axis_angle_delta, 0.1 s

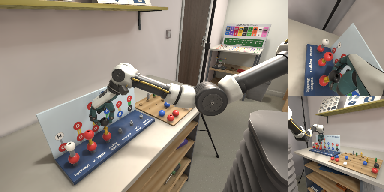R 668 -44 136, -1 0 -100, 84 54 -1, 30, tips 15 25 124, 23 69 125, 6 70 125, -10 43 56, -22 42 50. Base. Camera 338 390 520, 29 -84 -46, -95 -32 -2

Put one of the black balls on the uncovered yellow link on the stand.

position: 0.0 0.1 -0.6; gripper: 1.5; thumb: 0.2 2.9 -1.0; index: -0.2 -1.4 -0.4; middle: 0.0 -1.5 -0.5; ring: 0.0 0.0 0.0; little: 0.0 0.0 0.0
base: 0.0 0.0 0.0
